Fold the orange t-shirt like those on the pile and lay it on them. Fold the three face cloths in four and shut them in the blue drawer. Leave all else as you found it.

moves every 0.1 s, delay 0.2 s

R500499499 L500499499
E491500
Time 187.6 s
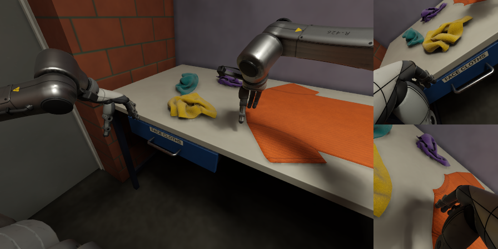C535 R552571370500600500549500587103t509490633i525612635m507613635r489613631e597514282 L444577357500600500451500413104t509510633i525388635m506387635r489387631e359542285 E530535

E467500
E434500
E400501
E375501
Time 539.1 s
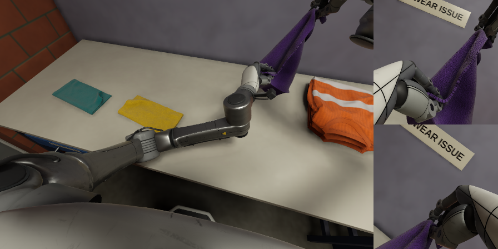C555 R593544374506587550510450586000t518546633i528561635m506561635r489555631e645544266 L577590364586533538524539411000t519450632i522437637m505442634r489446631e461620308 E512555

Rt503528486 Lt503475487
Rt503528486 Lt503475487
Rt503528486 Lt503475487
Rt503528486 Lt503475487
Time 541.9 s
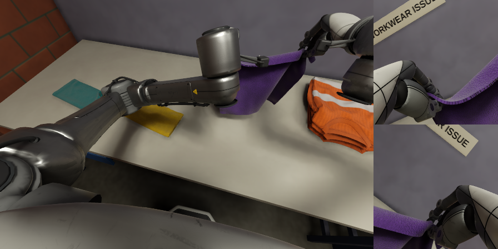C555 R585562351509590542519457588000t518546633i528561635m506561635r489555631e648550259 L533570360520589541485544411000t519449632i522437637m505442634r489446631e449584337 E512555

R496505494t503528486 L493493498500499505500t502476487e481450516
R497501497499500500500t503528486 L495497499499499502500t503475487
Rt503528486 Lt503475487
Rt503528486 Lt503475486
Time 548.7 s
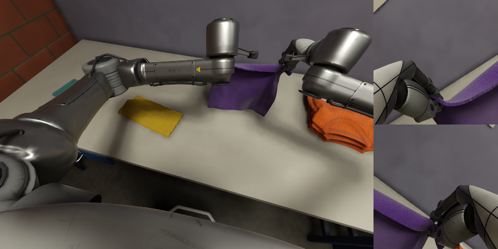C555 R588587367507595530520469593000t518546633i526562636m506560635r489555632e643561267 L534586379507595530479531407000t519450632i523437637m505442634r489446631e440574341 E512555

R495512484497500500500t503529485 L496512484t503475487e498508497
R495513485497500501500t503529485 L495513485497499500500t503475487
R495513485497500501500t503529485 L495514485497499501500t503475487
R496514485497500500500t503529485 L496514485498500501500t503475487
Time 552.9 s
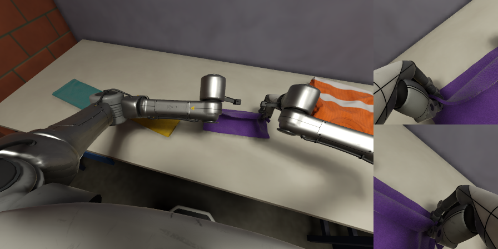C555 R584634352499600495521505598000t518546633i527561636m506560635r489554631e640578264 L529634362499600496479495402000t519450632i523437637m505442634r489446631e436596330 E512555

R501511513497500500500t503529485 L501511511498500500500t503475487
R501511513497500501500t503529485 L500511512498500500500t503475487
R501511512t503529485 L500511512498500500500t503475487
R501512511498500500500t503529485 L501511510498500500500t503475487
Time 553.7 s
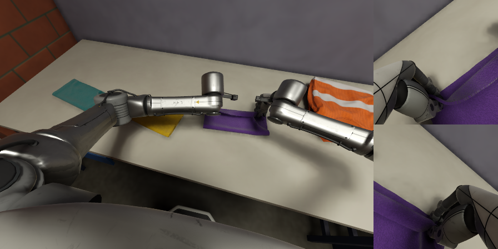C555 R585644362498599488521512597000t518546633i527561636m506560635r489554631e634582271 L531644371498599488479488403000t519450632i523437637m505442634r489446631e440597330 E512555

Rt503529485 L499500499500500500500t503475487
Rt503529485 Lt503475487
Rt503529485 Lt503475487
R499499500t503528486 Lt502476487i498524490
R500499502t502519491i496486494m500494497r500503500 L499498501t501485493i499518493m501504499r500497500
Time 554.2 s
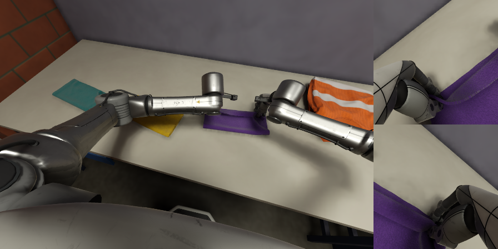C555 R586645363498599488521512597000t518546633i527561636m506560635r489554631e634582271 L531645372498599488479488403000t519450632i523437637m505442634r489446631e440597330 E512555

R500499505t500504498i497494498m500499499r500505500 L499498502t499499499i498508496m501500500r500495500
R500498506t498491501i499503500m500505500r500510500 L499499503t498512502i496498499m501494501r500492500
R500498506t499494501i499500500m500502501r500505500 L500499503t498510503i498501499m500498501r500495500e502495503
R500498505t499491501i499504500m500505501r500506500 L500498502t498514503i499499499m500494501r500494500
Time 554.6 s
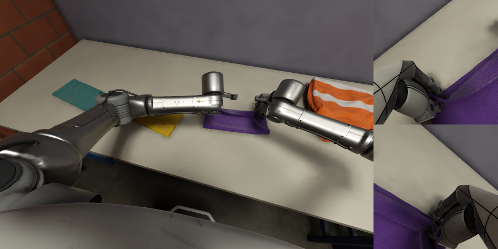C555 R586645364498599488521512597001t518544633i525561636m506560635r489558631e633582273 L531645372498599488479488403000t518451632i526438636m506442634r489443631e440597330 E512555

R500499505i499502500m500502501r500502500 L499498502t499506501m500497501
R500499504t499494501i500506500m500505500r500505500 L499499502t499505500i500494500m500494500r500494500
R500498503t500499500i500501500m500501500r500502500 L500499503t500499499i500498500m500499500r500499500
R500498502t500498500i501504500m500504500r500504500 L500498502t500502500i500496501m500497500r500497500
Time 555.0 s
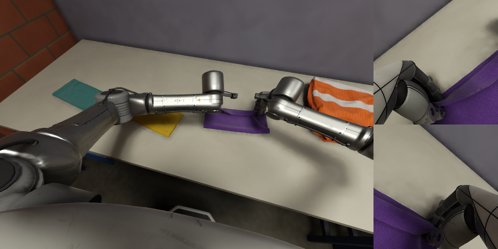C555 R586645367498599488521512597015t516534635i524566636m506565636r489565631e632582274 L531645374497599488479488403013t516464635i525436635m506435636r489435631e440595331 E512555

R500499502t500500499i500501500m500501500r500501500 L500498502t500501500i500499500m500499500
R500499502t499497500i500504500m500504500r500505500 L500498502t499505500i500495500m500496500r500495500
R500498502t500499500i500501500m500501500r500501500 L500499503t500501500i500499500m500499500r500499500
R499498502t499496500i500504500m500504500r500504500 L499499503t499504500i500496500m500496500r500496500
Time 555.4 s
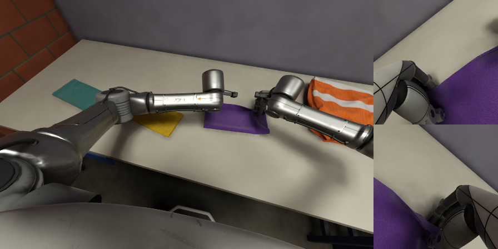C555 R587645368498599488521512597020t516532634i525569636m506569636r489569631e632582275 L532644375497599488479488403018t516466634i525433635m506432635r489432631e441595331 E512555

R499498503t500499500i500501500m500501500r500501500 L499498502t500501500i500499500m500499500r500499500
R500498503t499496500i500504500m500504500r500504500 L500498502t499505500i500496500m500496500r500495500
R500498502t499494500i500506500m500507500r500507500 L500499502t499507500i500493500m500493500r500493500
Rt498491500i500509500m500510500r500510500 L500499501t498510500i500490500m500490500r500490500
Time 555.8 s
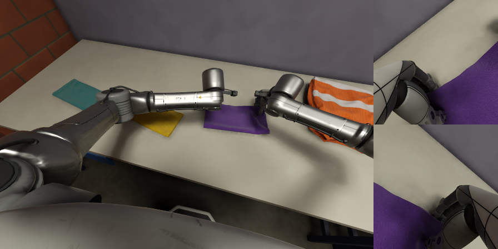C555 R587644370498599488521512597025t515530634i525571636m506571636r489572631e631582276 L532644377497599488479488403023t515469634i525430635m506429635r489429631e442594331 E512555

Rt498490500i500510500m500510500r500510500 Lt498510500i500490500m500490500r500490500
Rr500506500 Li500493500
Ri500503500
hold
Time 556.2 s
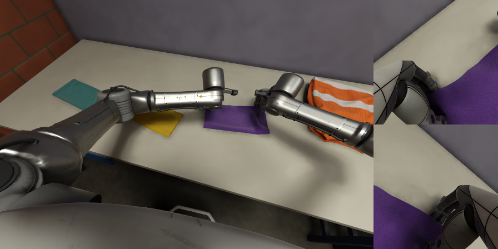C555 R587644370498599488521512597046t514520634i525582636m507582636r489583631e631582276 L532644377498599488479488403045t514480635i525418635m506418635r489418631e442594332 E512555

hold
R500497503 L499497502
R500496506 L500496506
R500493508e496493510 L501493508
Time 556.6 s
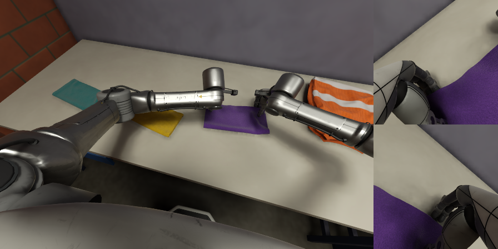C555 R587644371498599488521512597050t513518634i525584636m507584636r489584631e631581276 L532644378498599488479488403049t513482635i525416635m506417635r489416631e442594332 E512555

R501490508 L501490508
R501484506503500499500 L500485506503500499500
R500481503506500499500 L500481503507500499500
R499478500508500498500 L499477500508500498500
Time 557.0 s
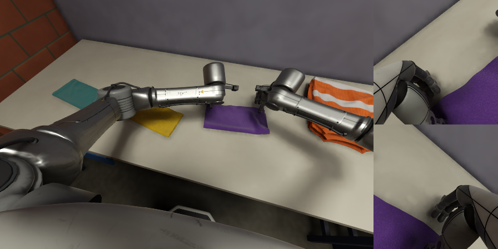C555 R588639374498600491521509597050t513518634i525584636m507584636r489584631e631578278 L533639381498600491478490403049t513482635i525416635m506417635r489416631e443592333 E512555

R499476498508500498500 L499476498508500498500
R499474497507500499500 L498475497507500499500
R498473495505500499500 L498474496505500499500e496490505
R497472492505500499500 L498472492504500499500e496489505
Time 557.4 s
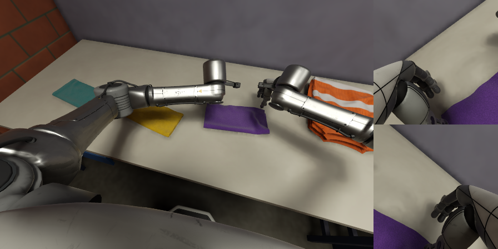C555 R588629374500600502521498598050t513518634i525584636m507584636r489584631e634577275 L533629382500600502478502402049t513482635i525416635m506417635r489416631e441590334 E512555

R496472489505500499500 L497472489504500499500e496492504
R497475489503500499500 L496475489504500499500e497494503
R497481491502500499500 L497481491503500500500e499495502
R498490495 L498490495e501497501
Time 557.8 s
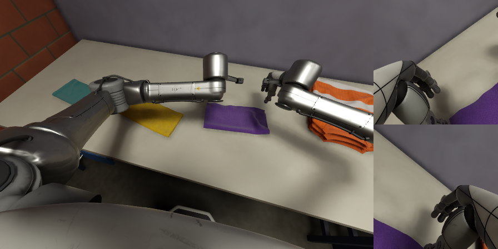C555 R587618371502600508521492597050t513518634i525584636m507584636r489584631e637573272 L532618378502600508479508403049t513482635i525416635m506417635r489416631e438586336 E512555

R499497498 L499497498e501499501
hold
hold
B500501501
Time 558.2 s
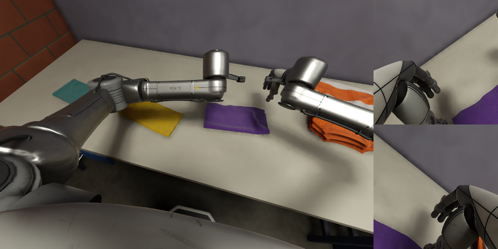C555 R587617370502600508521491597050t513518634i525584636m507584636r489584631e638572272 L532616377502600508479509403049t513482635i525416635m506417635r489416631e438585336 E512555

B501505509
B503514525
B504524542
B505532554
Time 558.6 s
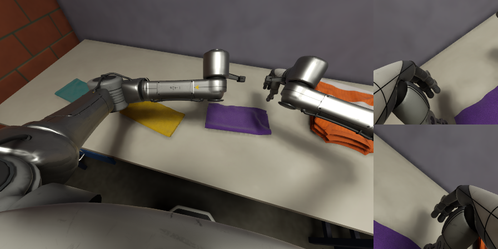C555 R586617371501600509521491597050t513518634i525584636m507584636r489584631e638572270 L531616378501600509478509403049t513482635i525416635m506417635r489416631e439585337 E512555

B506537563
L498498498500500499500 B507539566
L501498497 B506536562
B505531554
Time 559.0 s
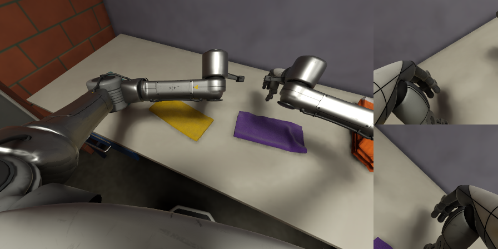C555 R587617370502600508521492597050t513518634i525584636m507584636r489584631e638572272 L532617377502600508479508403049t513482635i525416635m506417635r489416631e438585335 E512555

B504524541
B503514524
hold
hold
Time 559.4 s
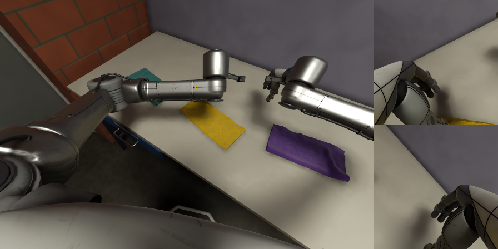C555 R588616370503600508521491597050t513518634i525584636m507584636r489584631e640572271 L533616377503600508479509403049t513482635i525416635m506417635r489416631e441586335 E512555

hold
hold
hold
E502500
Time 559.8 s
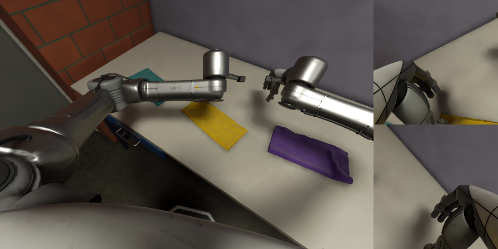C555 R587617370502600508521491597050t513518634i525584636m507584636r489584631e637572272 L532616377502600508479509403049t513482635i525416635m506417635r489416631e438586336 E512555

L499499499 E513503
E531509
E542513
E537511
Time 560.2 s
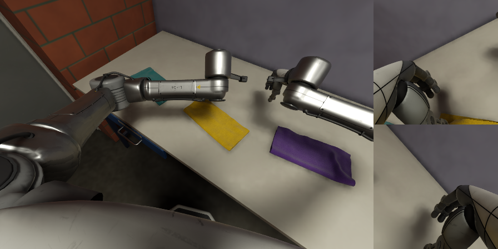C556 R594616366503600508526491596050t513518634i525584636m507584636r489584631e640572265 L539616376502600508474509404049t513482635i525416635m506417635r489416631e444585339 E515556

hold
hold
hold
hold
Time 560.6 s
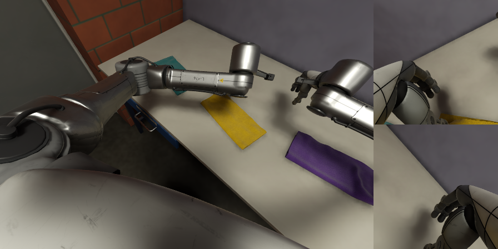C558 R610616354504600508538491592050t513518634i525584636m507584636r489584631e643571248 L557615370503600508462509408049t513482635i525416635m506417635r489416631e458585346 E522558

hold
hold
R498499498500499500500 L487499499501501499500t500499500i500501500m500501500r500501500
R496499497500497500500 L473499500502502499500
R493498496500495500500 L457500501502502499500
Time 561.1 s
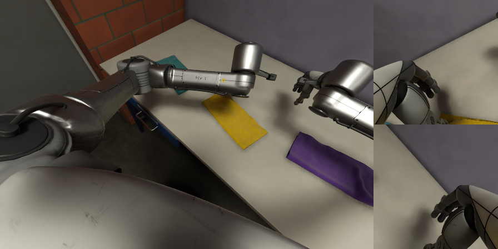C558 R610616353503600508537491592050t513518634i525584636m507584636r489584631e643571247 L556615370504600508461509408049t513482635i525416635m506417635r489416631e456585346 E522558

R491498495499493500500 L448500501503503498500i500501500r500501500e445502497
R491499495499493500500 L445500500503503498500e440500494
R491499495500493500500 L445501499503503498500t500499500i500502500m500501500r500501500e440498491
R491500495500493500500 L446502498503504498500i500501500r500501500
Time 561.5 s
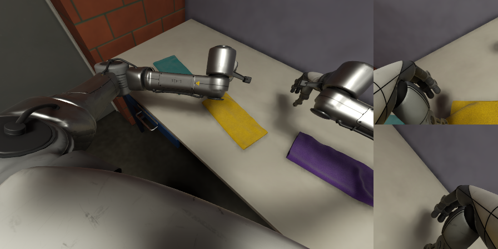C558 R608616352503600507529492595050t513518634i525584636m507584636r489584631e645570246 L536616371507599513458515410047t513481635i525418635m506418635r489417631e434586345 E522558

R490499496499493500500 L448502498504504499500t500498500i500501500m500501500r500502500
R489499496499493500500 L449502497503503499500i500501500m500501500r500501500
R489499496499493501500 L451502496503503498500m500501500r500501500
R489500496499493501500 L452502495503503498500i500501500m500501500e447485475
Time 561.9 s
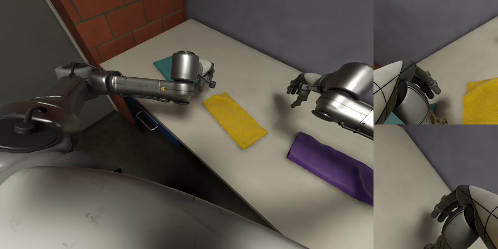C558 R604615350502600507519493598050t513518634i525584636m507584636r489584631e645569245 L514616370510598518454520414045t514480635i525419635m506419635r489419631e409584337 E522558

R489500496500493500500 L454503495503503499500t500499500i500501500m500502500r500501500e448482473
R488500496500493500500 L455503494504504498500i500501500m500501500r500501500e454480470
R488500496499493500500 L457503493504504498500t500498500i500502500m500501500r500502500
R488500496499493501500 L459504491503503498500
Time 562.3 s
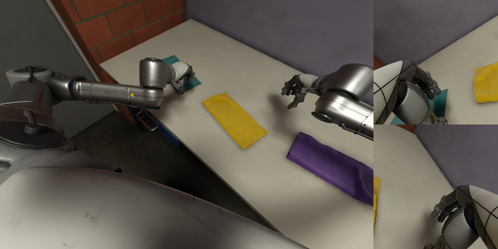C558 R599616349501600506508494599050t513518634i525584636m507584636r489584631e646568245 L495617369514596522450527418042t514479635i525420635m506421635r489419631e386577325 E522558

R488500496500493501500 L460504490503503498500t500498500m500502500r500502500
R488500496500492500500 L460506488503503498500i500501500
R486500496500491500500i500501500r500501500 L459508487503503498500t500498500i500502500r500501500
R484500497499491500500 L458511485503503497500m500501500r500501500
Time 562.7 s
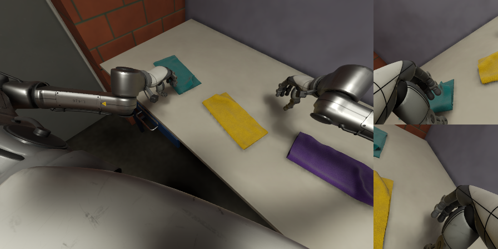C558 R593616348500600505495495600050t513518634i525584636m507584636r489584631e646568246 L475620364519594527447533422038t514477635i525422635m506422635r489422631e369568310 E522558

R483501498499491500500 L458514483503503497500t500498500m500502500r500502500
R482501498500491500500t500499500m500501500r500501500 L459517482503503497500i500501500
R482501498500491500500i500501500 L461519482503503497500t500498500i500501500
R482501498500490500500 L463521483503503498500i500501500m500501500r500501500e486515449
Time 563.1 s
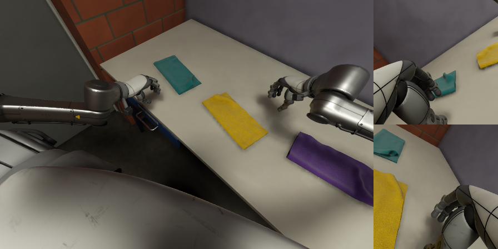C558 R587617347500600505483496598051t513517634i525584636m507584636r489585631e645568248 L460625358524592530444538426035t514475635i525424635m506424635r489423631e358560291 E522558

R482502498500490500500 L465523486503503498500t500498499i500502500m500501500r500502500e491528445
R482502499499491500500t500499500i500501500m500501500r500501500 L470523489504503497500m500501500r500501500e498540444
R483502499499491501500 L475522491504502497500m500502500r500501500e505544448
R484502499500491500500 L482522495503502498500t500496500i500501500m500501500
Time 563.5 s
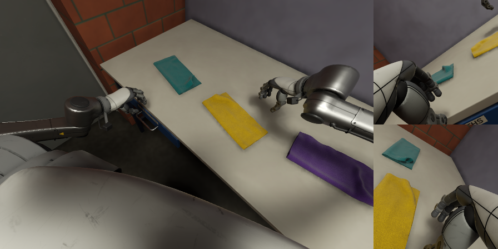C558 R579618347500600504469496595052t513517634i525585636m507585636r489586631e643568252 L446634353529590533442544431031t515473634i525426635m506425635r489425631e354571267 E522558

R486502499500492500500 L489521499502502498500t500500501
R486502499500494500500 L493521500501502498500t500498500i500502500m500501500
R487502499500496500500 L496520501501502499500t500501500i500501500r500501500
R487502498499496500500 L497520502502502499500e514527491
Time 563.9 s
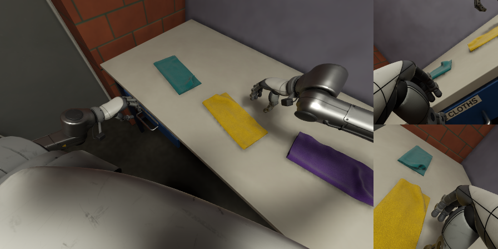C558 R572619347499600503458497591053t513516634i525586636m507586636r489586631e642568256 L440644352533588535441548435029t515472634i525427635m506426635r489425631e359588252 E522558

R487502498499496500500 L497521502i500499500
R487503499500496500500 L497522501501501499500
R488503499500496500500e496499508 L497522501502502499500i501500500
R489503499500495500500 L498523500502502498500i500501500
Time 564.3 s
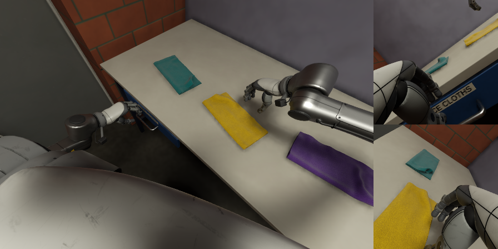C558 R565621347500600502452498588053t513516634i525586636m507586636r489586631e640569259 L439654353535586536440551438029t515472634i525427635m506427635r489426631e366599248 E522558

R489502500500495500500 L499523500
R491503499 L499519500501501499500
R494502499499498500500 L500512499
L500506499
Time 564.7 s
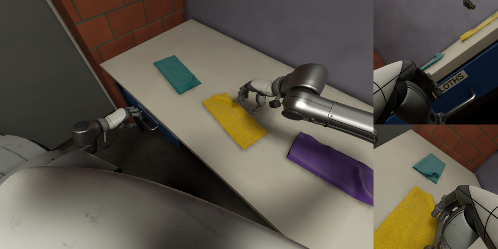C558 R561622347500600502448498585053t513516634i525586636m507586636r489586631e638569262 L438663353538585537440553440028t515472634i525428635m506427635r489426631e374610245 E522558

hold
hold
hold
hold
hold
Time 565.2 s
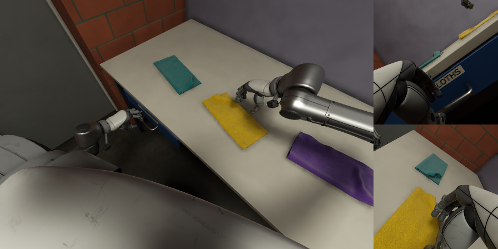C558 R561622347500600501447499585053t513516634i525586636m507586636r489586631e638569263 L438665353538585537440553440028t515472634i525428635m506427635r489426631e375611245 E522558

hold
R501499498 L501498498
hold
L501499499
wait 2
L501501501
L502503502
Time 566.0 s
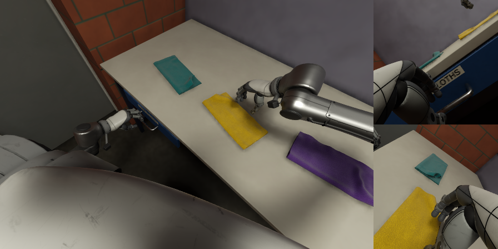C558 R561622347500600501447499585053t513516634i525586636m507586636r489586631e638569263 L438664353538585537440553440028t515472634i525428635m506427635r489426631e375611245 E522558

L504505504
L505507505
L506508505
L506509504
